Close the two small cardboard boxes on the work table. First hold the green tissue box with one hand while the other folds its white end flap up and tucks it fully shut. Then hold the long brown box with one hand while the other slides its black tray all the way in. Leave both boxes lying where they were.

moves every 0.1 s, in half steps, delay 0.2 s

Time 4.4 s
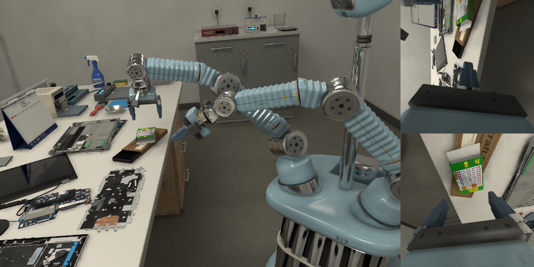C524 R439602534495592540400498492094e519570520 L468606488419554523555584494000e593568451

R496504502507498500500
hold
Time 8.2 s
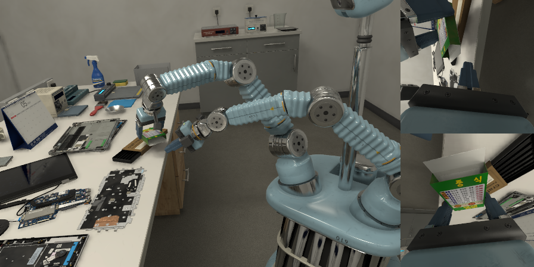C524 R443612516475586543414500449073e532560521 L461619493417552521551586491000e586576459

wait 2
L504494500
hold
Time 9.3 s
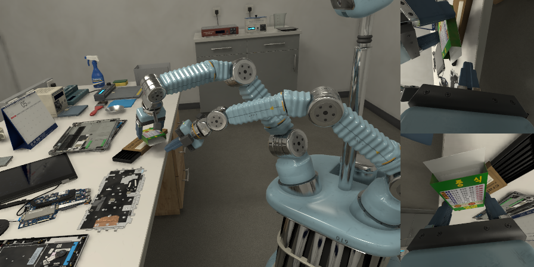C524 R443612516475587543414500450073e532560521 L461618495417552521551585491000e586576459

L498476508
L498474508
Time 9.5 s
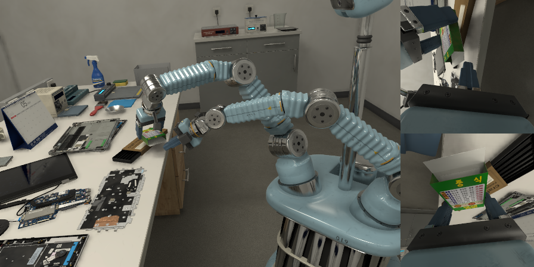C524 R443612517475587543414500450073e532560521 L460617496417552521551585490000e585577461

L497480510
L496486511
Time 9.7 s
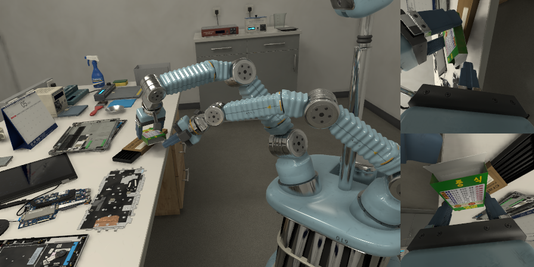C524 R443612517475587543414500450073e532560521 L459615497417552521551585491000e585578461

R503496499 L497494510
L499496506
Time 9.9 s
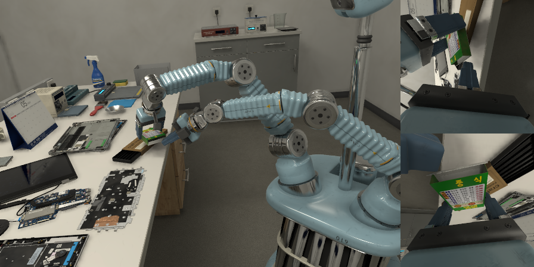C524 R443612517475587543414500450073e532560521 L459613498417552521551585491000e584579462

L501496503
L503496499
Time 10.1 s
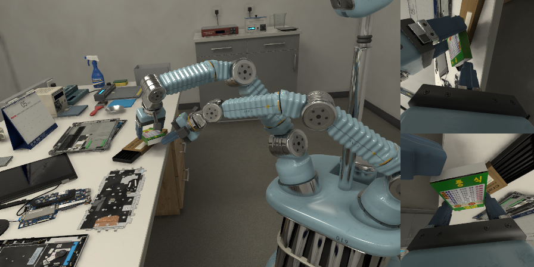C524 R443612517475587543414500450073e532560521 L458613499417552521551585490000e583580463

L509496489
L514496480
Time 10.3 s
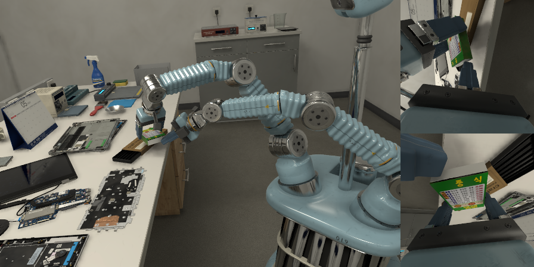C524 R443612517475586543414500450073e532560521 L458613499417552521551585490000e583580463

L513496482
hold
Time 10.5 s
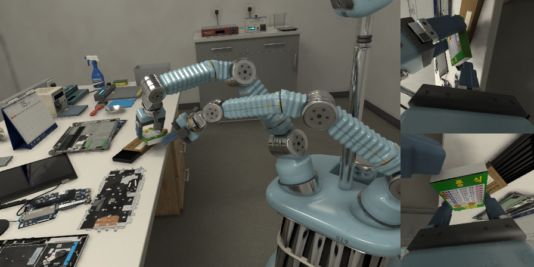C524 R443612517475587543414500450073e532560521 L459613498417552521551586491000e584579462

hold
L502496501
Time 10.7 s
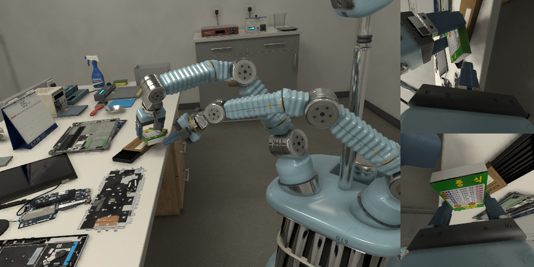C524 R443612516475587543414500450073e532560521 L460613496417552521551586491000e585577461

R502496504 L504496498
R498496520500510500500 L508496486503498499500
R491498539500524500500 L512498472505494499500
R484500551500532500500 L509500461508490498500
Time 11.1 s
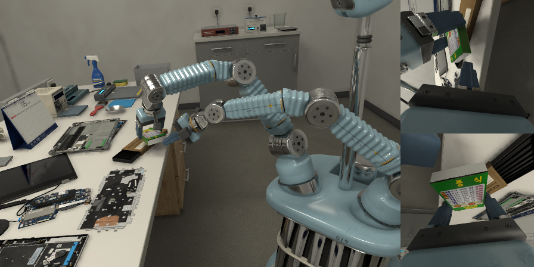C524 R443612517475587543414500449073e532560521 L460613496417552521551586491000e585577461

R484500555500534500500 L505502459510486494500
R485498558500536500500 L499504458513484494500
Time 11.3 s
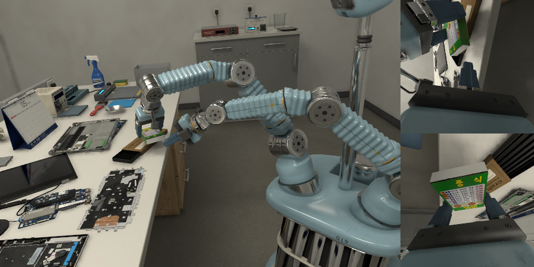C524 R442612520478587545410500457073e530562521 L461613494417552521552585493000e586576459

R486502556500534500500 L493504457513482494500
R486512548501528503500 L491506456513482494500
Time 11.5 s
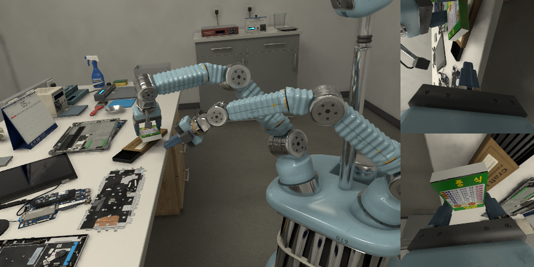C524 R440612526484587547405500468073e526564519 L461614489417552519553585499000e587574458

R490520538501520503500 L490506457513484494500
R496524523500510500500 L491504464510486494500
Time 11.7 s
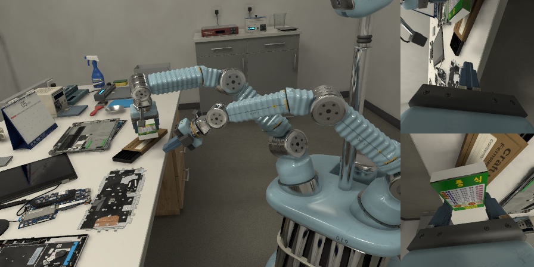C524 R438613532491587549402501480073e522568519 L460614485417553516555583506000e587575457

R498522511500504500521 L492502470509488496500
R501512503 L496500484504492498500
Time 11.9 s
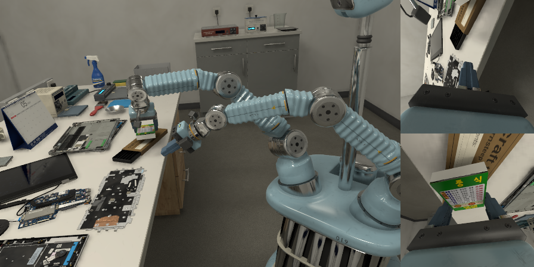C524 R436615536494587549401500488073e519570519 L459615480417555514556582513000e586575457

L500498493
hold
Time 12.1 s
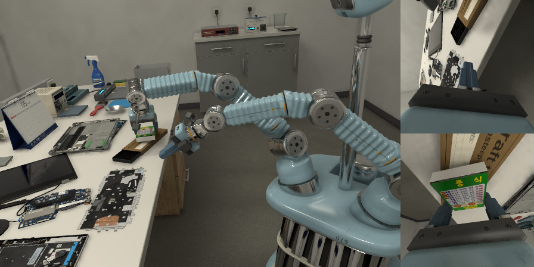C524 R436618538495587549401500490076e519571519 L458616477418556512557580519000e585576456

hold
hold
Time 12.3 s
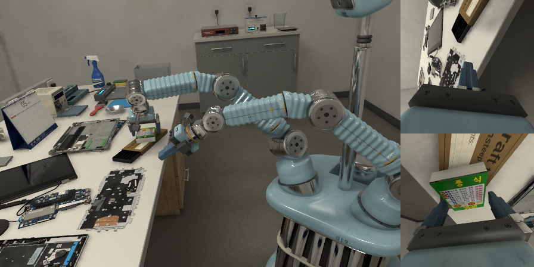C524 R436619538495587550401500490094e519571519 L457616476418556511557580520000e585577456

R507480508
R511466518500504500500
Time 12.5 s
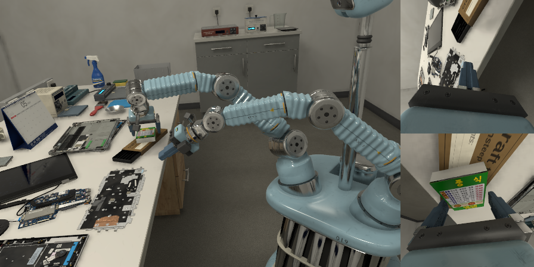C524 R436619538495587550401500490094e519571519 L457617476418556511557580520000e585577456

R513466521500514500500
R515478518502524501500
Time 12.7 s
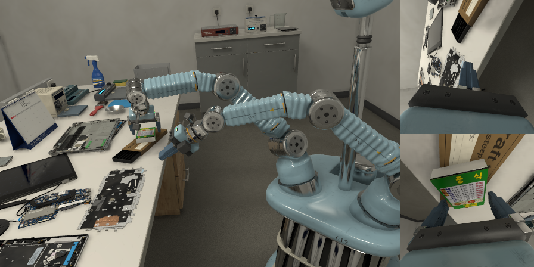C524 R436617539495587550400500490094e519571519 L457617476418556511557580520000e585577456

R518486517503532499500
R521490519503534499500
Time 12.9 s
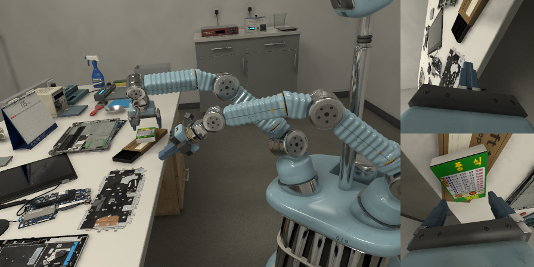C524 R437614541498587550400500496094e519571519 L458616476418556511557580520000e585577456

R522494522503534499500
R524496519500534500500
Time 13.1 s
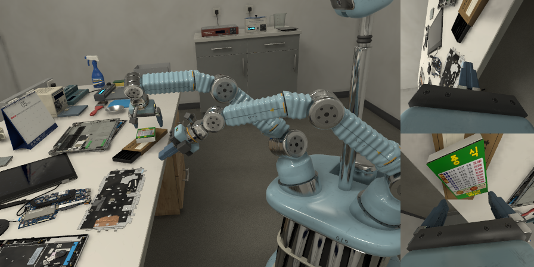C524 R439613543505586550400500509094e517573519 L457616476418556511557580520000e585577456

R524498519500534500500
R520498517502530501500
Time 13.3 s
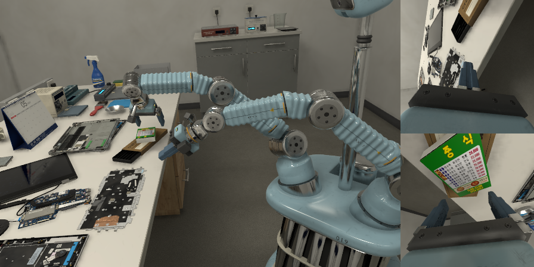C524 R441613545511586550402500520094e515575519 L457616476418556511557580520000e585577456

R513498510502518501500
R508496502
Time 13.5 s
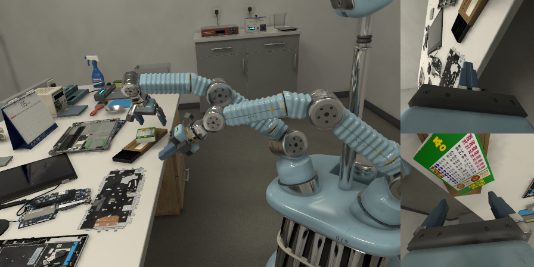C524 R443613547517586548405500532094e513577519 L457617476418556511557580520000e585577456

hold
R503496499
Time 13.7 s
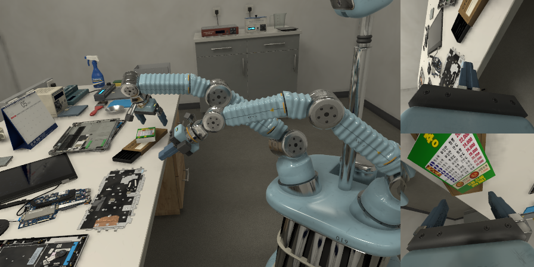C524 R444613548519586548407500537094e512578520 L457617476418556511557580520000e585577456

R502500501
R504514505
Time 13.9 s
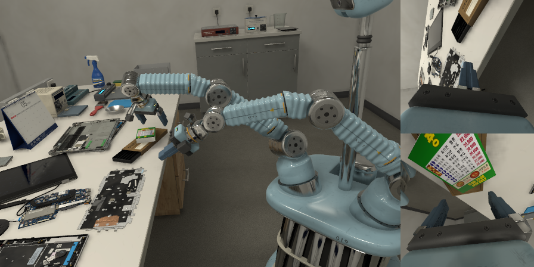C524 R444613548519586548407500537094e512577520 L458616476418556511557580520000e585577456

R506528506500498500500
R508532507
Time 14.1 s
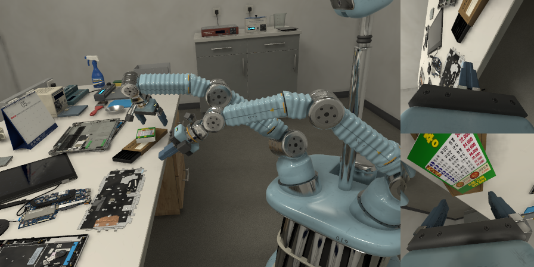C524 R444614548519586548407500537094e512577520 L457616476418556511557580520000e585577456

R505532507
R505526507e500500512
